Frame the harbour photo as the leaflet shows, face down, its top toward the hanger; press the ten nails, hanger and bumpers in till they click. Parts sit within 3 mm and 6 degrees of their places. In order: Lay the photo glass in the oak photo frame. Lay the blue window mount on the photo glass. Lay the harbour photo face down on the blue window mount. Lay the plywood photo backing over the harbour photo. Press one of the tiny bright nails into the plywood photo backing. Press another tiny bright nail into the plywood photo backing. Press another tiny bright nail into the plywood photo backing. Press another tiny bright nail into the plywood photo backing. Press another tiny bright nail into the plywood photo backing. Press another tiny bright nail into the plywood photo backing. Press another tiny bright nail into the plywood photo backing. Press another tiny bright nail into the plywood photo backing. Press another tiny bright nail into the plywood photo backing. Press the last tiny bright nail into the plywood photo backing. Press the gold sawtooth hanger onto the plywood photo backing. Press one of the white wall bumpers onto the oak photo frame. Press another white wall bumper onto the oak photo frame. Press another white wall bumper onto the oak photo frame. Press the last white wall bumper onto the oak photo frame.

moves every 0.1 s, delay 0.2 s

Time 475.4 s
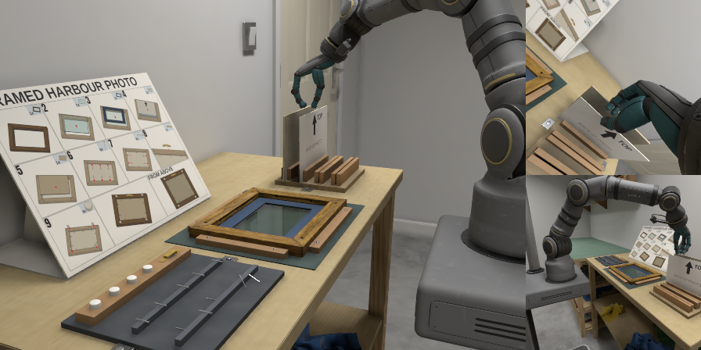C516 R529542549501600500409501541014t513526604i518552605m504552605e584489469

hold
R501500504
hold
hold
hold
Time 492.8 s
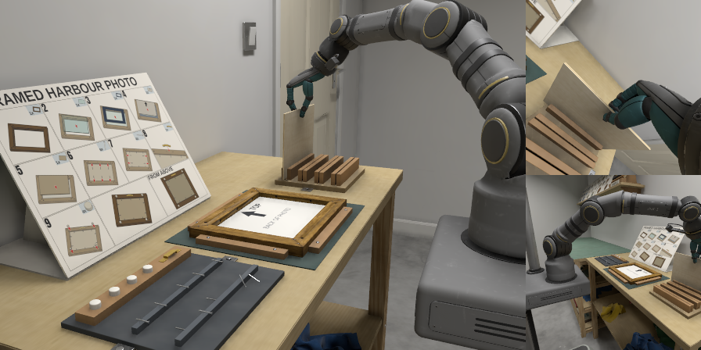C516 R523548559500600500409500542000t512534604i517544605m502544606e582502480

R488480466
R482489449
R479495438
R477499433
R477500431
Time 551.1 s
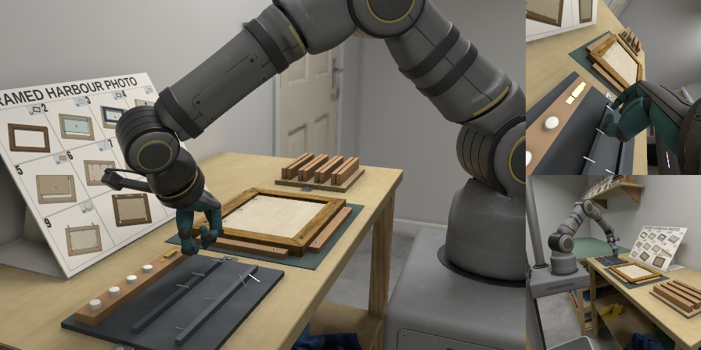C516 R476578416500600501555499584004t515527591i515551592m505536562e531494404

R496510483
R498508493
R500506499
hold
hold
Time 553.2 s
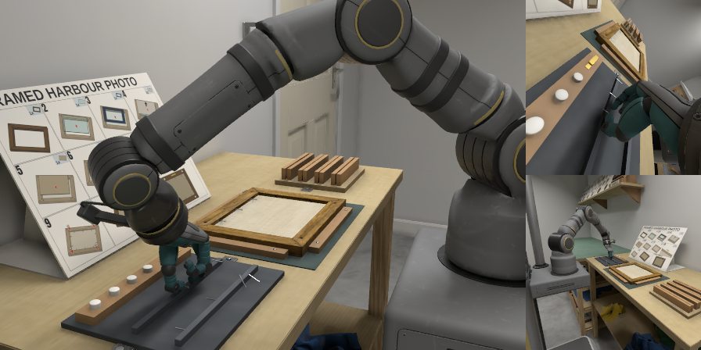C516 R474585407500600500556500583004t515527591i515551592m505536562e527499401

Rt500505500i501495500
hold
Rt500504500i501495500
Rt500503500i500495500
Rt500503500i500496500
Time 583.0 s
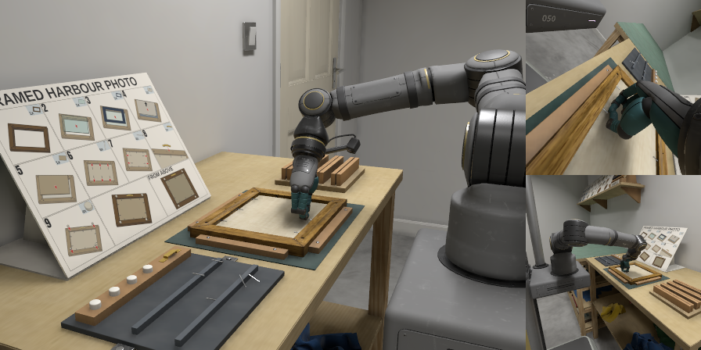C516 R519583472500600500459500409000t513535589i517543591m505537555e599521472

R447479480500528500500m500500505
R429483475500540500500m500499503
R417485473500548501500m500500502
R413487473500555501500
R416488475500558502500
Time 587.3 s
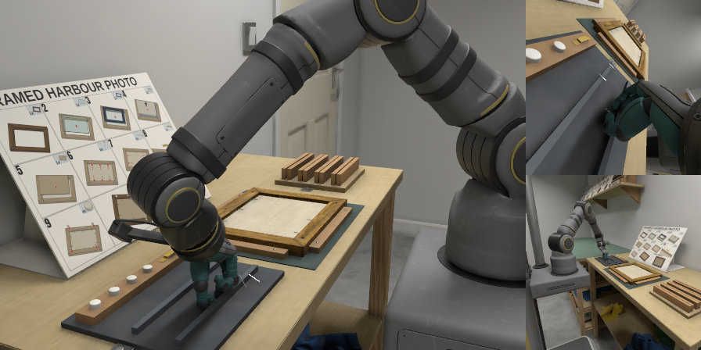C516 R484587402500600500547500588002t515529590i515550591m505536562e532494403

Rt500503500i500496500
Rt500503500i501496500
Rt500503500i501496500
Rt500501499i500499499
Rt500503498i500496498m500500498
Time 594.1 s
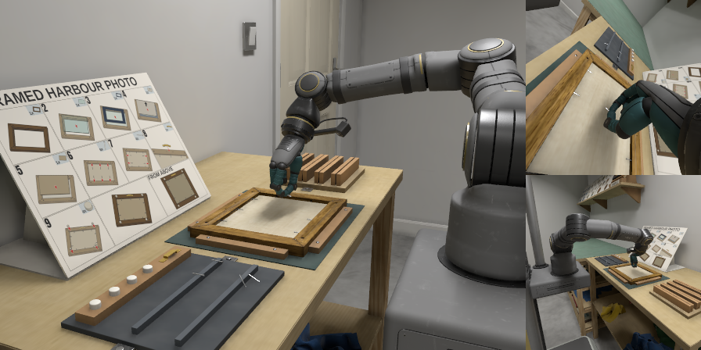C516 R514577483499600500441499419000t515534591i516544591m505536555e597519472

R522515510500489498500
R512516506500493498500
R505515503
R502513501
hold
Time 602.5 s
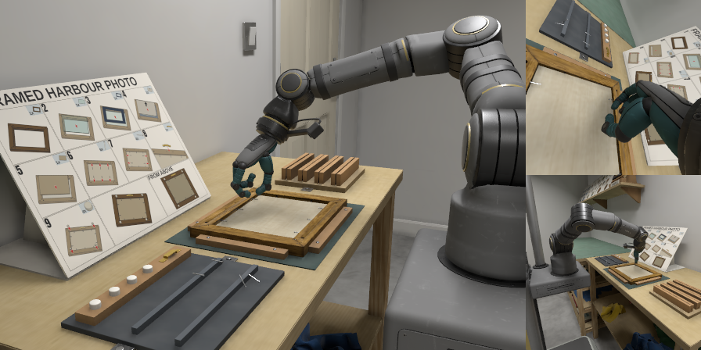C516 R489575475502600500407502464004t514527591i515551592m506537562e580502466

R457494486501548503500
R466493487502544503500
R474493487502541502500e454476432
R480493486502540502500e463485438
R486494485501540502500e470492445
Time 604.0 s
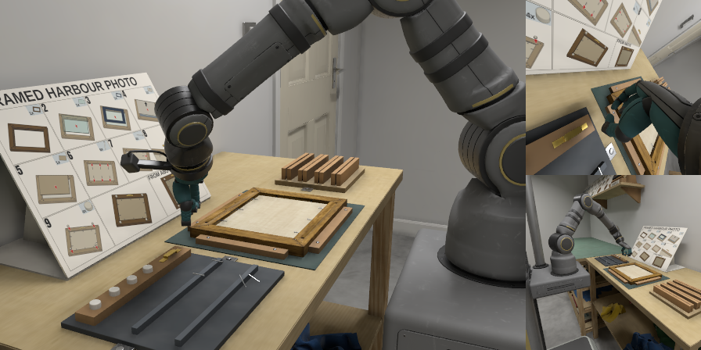C516 R472576436499600499515501599004t514527591i515551592m506537562e537488410

R514512459500526498500
R508512475500515499500
R504510489
R502508496
hold
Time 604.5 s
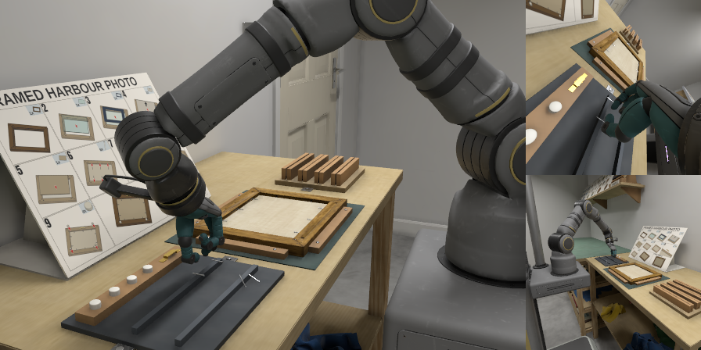C516 R478580416500600500555500583004t514527591i515551592m506537562e532493404

R500502500499501500500
hold
hold
hold
hold
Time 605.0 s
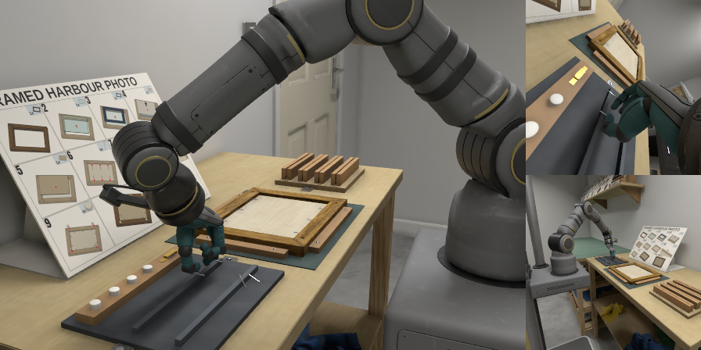C516 R478582415500600499557501582004t514527591i515551592m506537562e531494404

hold
R501499502
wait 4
R500501501
R500503501
R500506501
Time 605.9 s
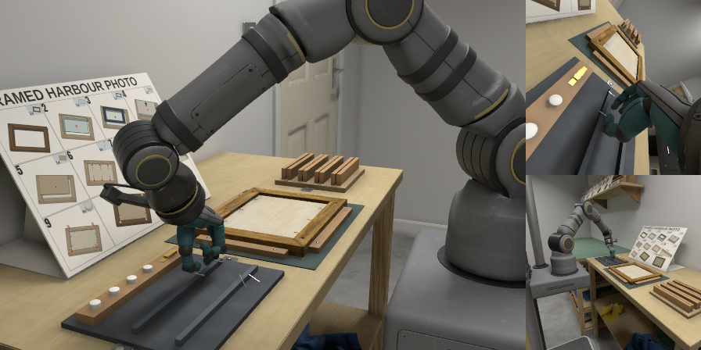C516 R478582416500600499557501582004t514527591i515551592m506537562e531494405

R500508501501500500500
R500508500
R500507500
hold
hold
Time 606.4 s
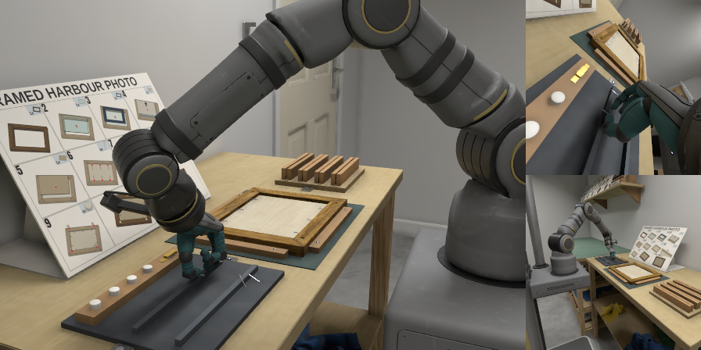C516 R478585416500600500557500582004t514527591i515551592m506537562e530495404

hold
Rt500506500i500495501
Ri500495500
hold
Rt501504500i501495500
hold
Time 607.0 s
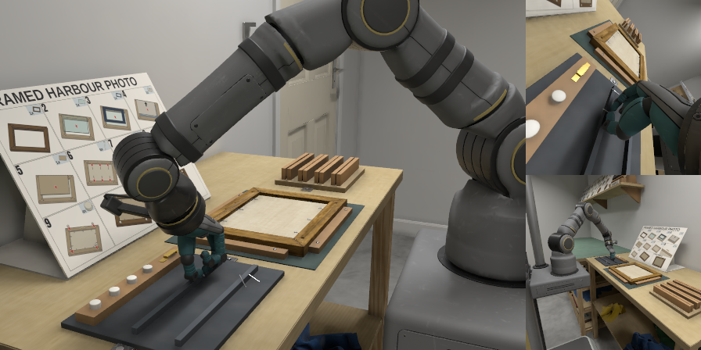C516 R478585416500600500557500582000t514532591i515547591m506537562e530495404

Rt500503500i500496500
Rt500500499i500499500
Rt500502497i500498498m500500498
Rt501503497i501497498m500500497
Rt501504498
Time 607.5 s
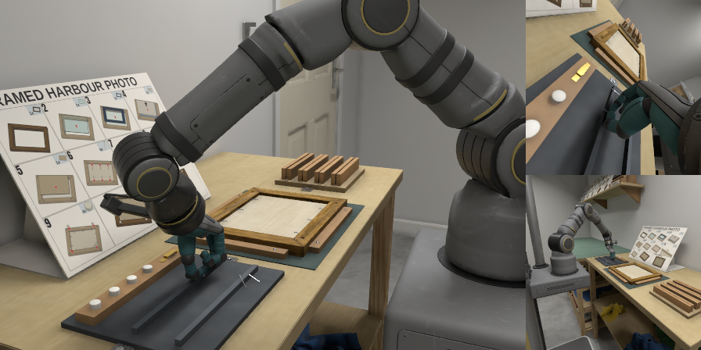C516 R478585416500600500557500582000t514533591i516544591m506537562e530495404

Rm500500497
Rm500500497
hold
Rm500500497
hold
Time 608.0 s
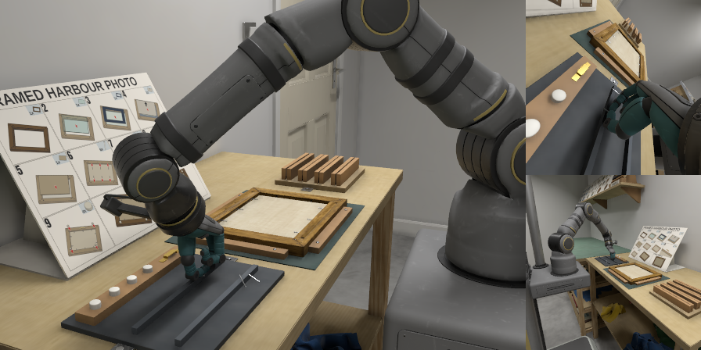C516 R478585416500600500557500582000t515533590i516544591m506537557e530495404

R500497501
R500494501
R500489502500501500500
R502485505500502500500
R506485513500505500500
R511487523500509499500
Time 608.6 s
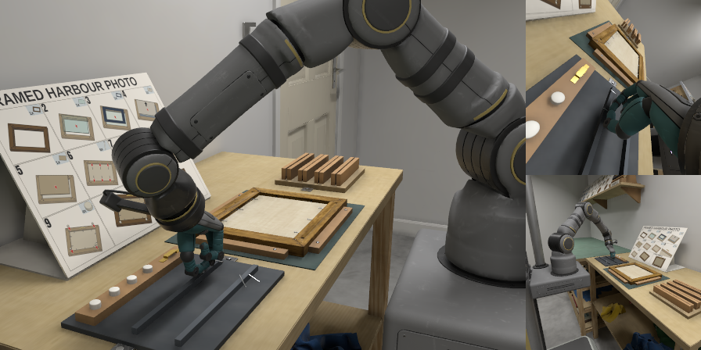C516 R478582416500600500557500582000t515534590i516544591m506537555e531494404

R517491536500515499500
R522495547500519499500
R525497555499523500500
R526499558499525500500e505494526
R526499558500526500500e504497527
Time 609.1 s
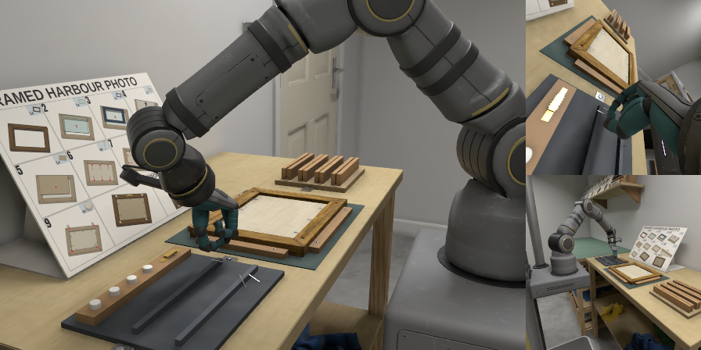C516 R485579430501600500572499569000t515534590i516544591m506537555e534491410

R525500558500526500500
R524500557500526499500
R523500556500526499500
R521500555500526500500
R519499554500525500500
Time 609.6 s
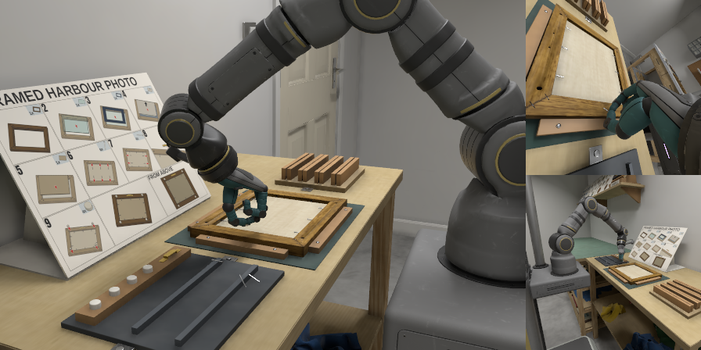C516 R495579452501600499592500539000t515534590i516544591m506537555e535491420

R517499554500525500500
R516500553500526500500
R514500552500526500500
R512500552500526500500
R510500551499525500500
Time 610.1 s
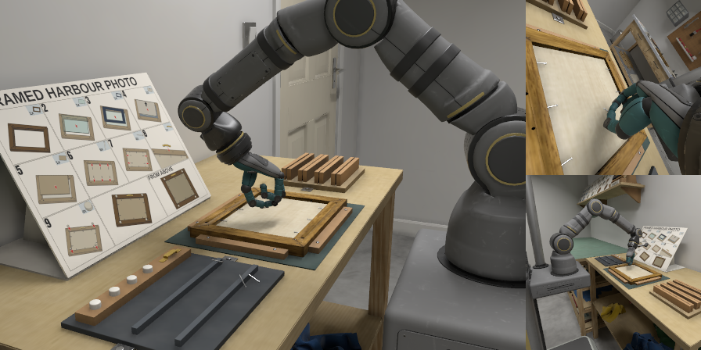C516 R502579474500600499600500504000t515534590i516544591m506537555e533496431

R509500551499525500500
R507500548500523500500
R505501543500521500500
R503504534500517500500
R502508526500513501500
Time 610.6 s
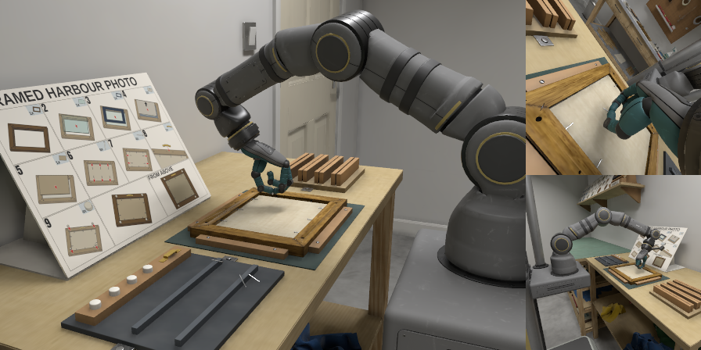C516 R505579493500600498595499470000t515534590i516544591m506537555e531509445

R502512517500508501500
R501514510
R500514504500502500500
R500512501
hold
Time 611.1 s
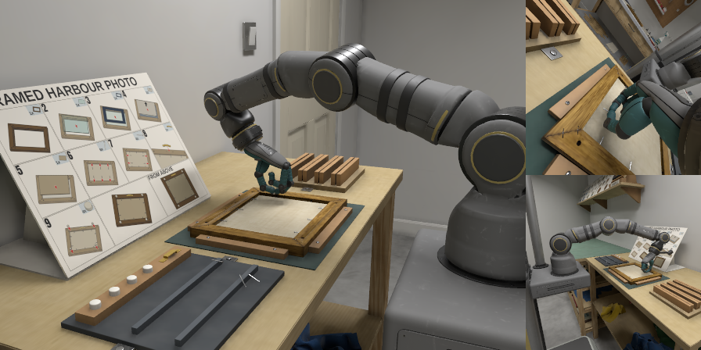C516 R506583500500600498591499459000t515534590i516544591m506537555e531519452

hold
R500501500
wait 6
R501500501501500500500
R501500503
R501500504501500501500
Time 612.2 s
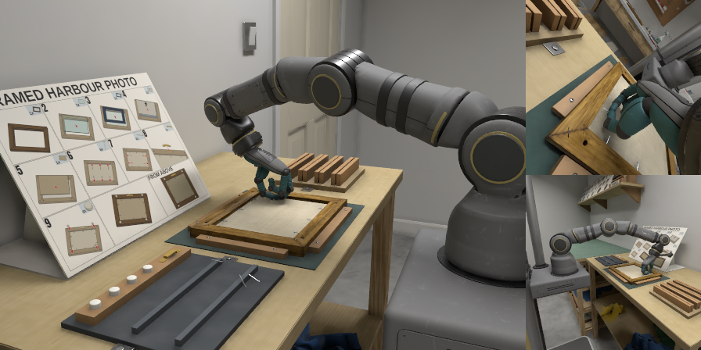C516 R506585500500600498591499459000t515534590i516544591m506537555e531520452

R502499505
R502499505501500500500
R501500505
R501500505501500499500t500503499i500496498m500501499
R501501506
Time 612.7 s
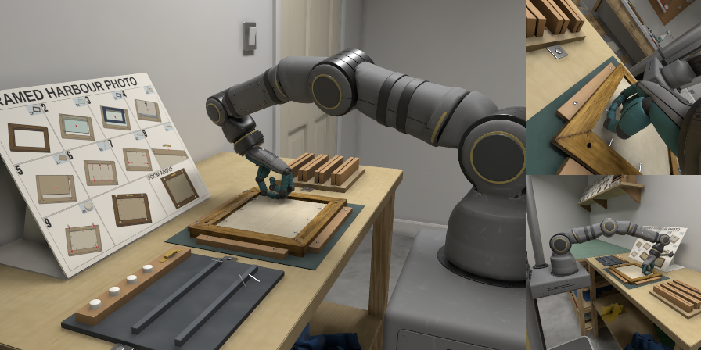C516 R506585502499600499591500459000t515534590i516544591m506537555e531521453

R501500505501500500500
R501500504
Rt501504498
hold
hold
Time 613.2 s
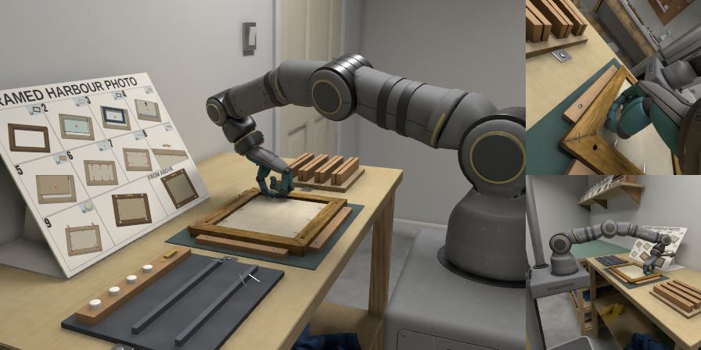C516 R507586504500600500591500458000t514534591i516543591m506538554e532523454

Rt501502499i500499500m500500502
Rt501500500i500501500m500499506
Rt500495500i499505500
Ri499506500
Rt500495500
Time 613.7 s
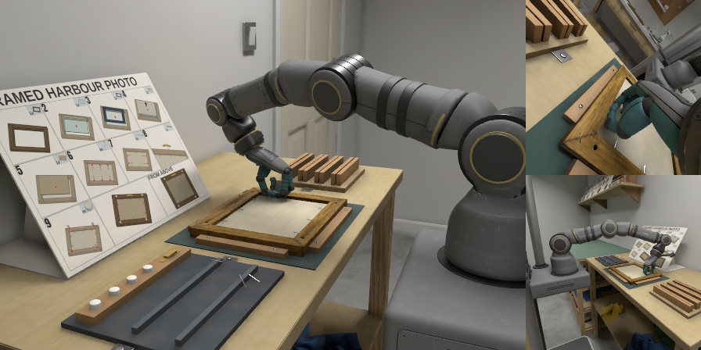C516 R507586504500600500591501458000t514533591i516545591m506537559e532523454

hold
Rt501498500i500502500
Rm500500501
R500500499
R499499497
R498499495
R497499493
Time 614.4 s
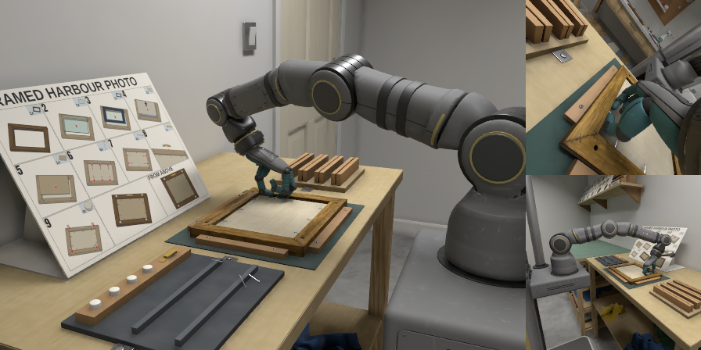C516 R507586504500600500591500458003t514528590i515550591m506537561e531522454

R497499493t500501500
R497499493500500499500m500500501
hold
R499500497
hold
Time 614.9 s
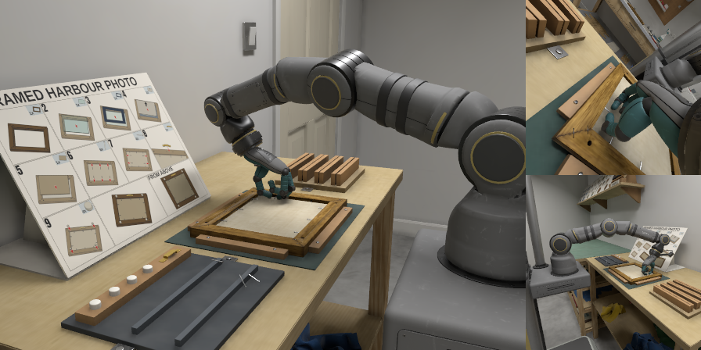C516 R506585501500600500591500458002t515529590i515550591m506537561e531521452

Rt500502500i500498500
Rt500504500i500496500
Rt500504500i500496500
Rt500504500i501495500
R500499500t500503500i501495500
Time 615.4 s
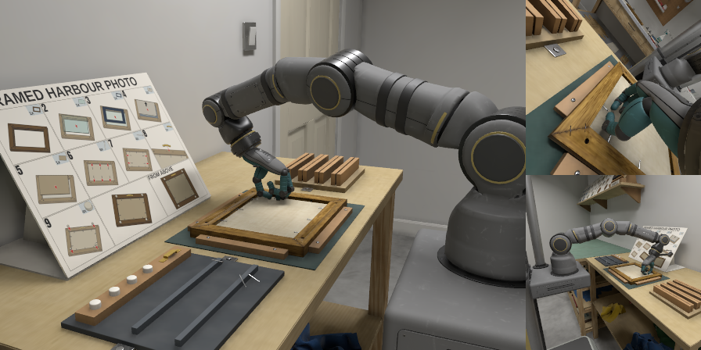C516 R505585501501600500591500458000t515531590i515548591m506537562e531521452

Rt500503500
Rt500499500i500499500
R501499502t500502499i500498499m500500499
R502500504i500497498m500500498
R503500506t501505497i501495497m500500497
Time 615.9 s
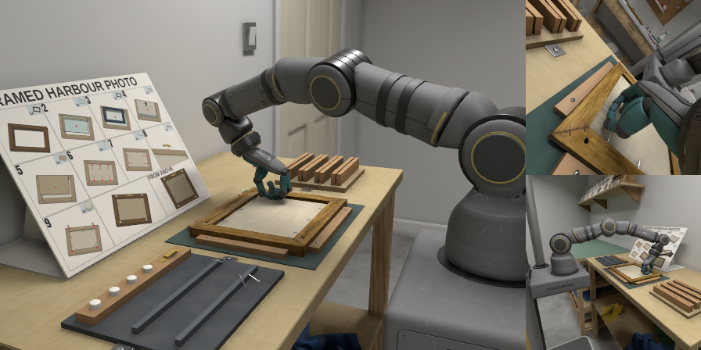C516 R505585501500600500591500458000t515533591i516544592m506537562e531521452

R504500507t500502499i500498499
R505500509t500502499m500500497
R500500501500500500500t501504498i501496498
R500500500t501507497i502493496m500500497
Rt501506496
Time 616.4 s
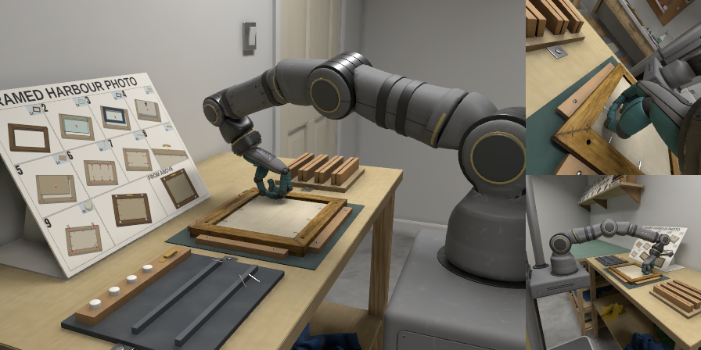C516 R506585502500600500591500459000t515535590i516544592m506537558e531522453

Rt501506497m500500497
Ri497494496
hold
Rt501505497i497496497m500501498
R501500503t501501499i497498499
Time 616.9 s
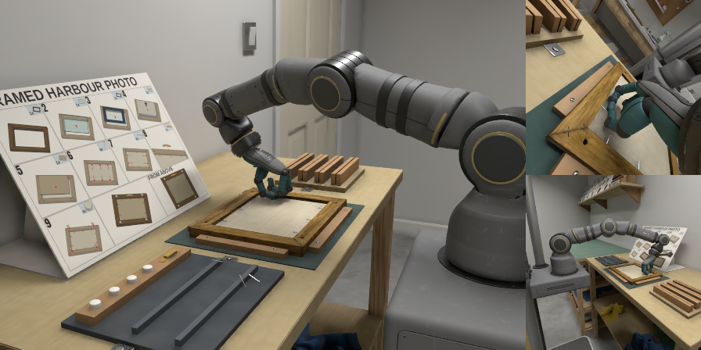C516 R505585501500600500591500459000t514536590i519542591m506537554e531521452

R501499501i498499499m500501500
R500496500t500499499i499500499m500500502
R500492499t500496500i500504500m499499506
R501486496500499500500t500493500i499507500m499499507
R502481493500497500500t500494501i499507501
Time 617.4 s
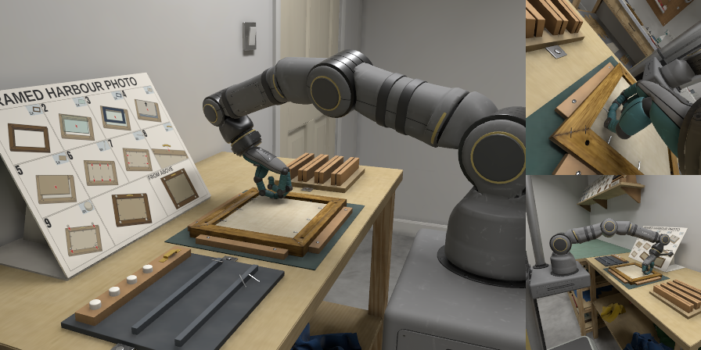C516 R506584501500600500591500459000t514533590i516544591m506537555e531521452

R503481484500491500500i499505500m500500504
R505484474500485500500
R507490456500476500500
R509494438500466500500m500500501
R507497422500458500500
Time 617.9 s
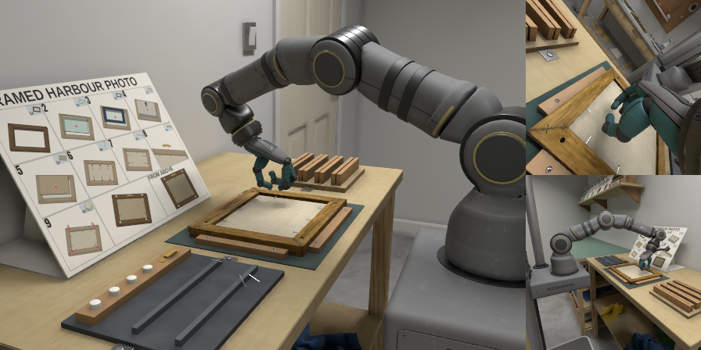C516 R507578494500600500596500472004t514528591i515551592m505537562e531507444

R503499411500452500500
R497500407499450500500
R492500406499450499500t501501500
R487500406499452499500
R483500407500454499500
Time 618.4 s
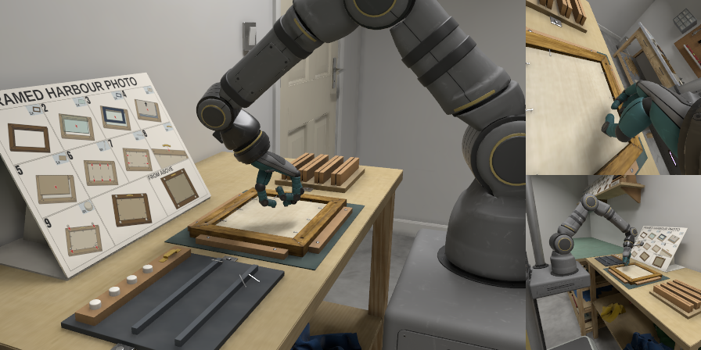C516 R507578460499600500594501534004t514528591i515552592m505537562e541486420

R480500409500456500500
R479500412499459500500
R480502422499465500500
R483505435499472500500e497503483
R487509454499480500500e493506489
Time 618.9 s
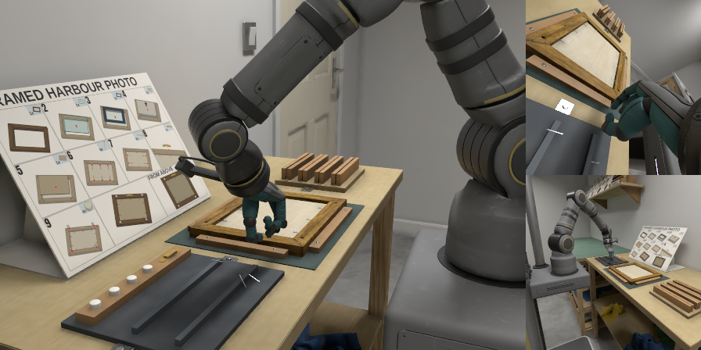C516 R499578424500600500558500581003t515528591i515552592m505537562e546482407

R492512471499487500500
R496513485
R498511494
R499508499
R500504501
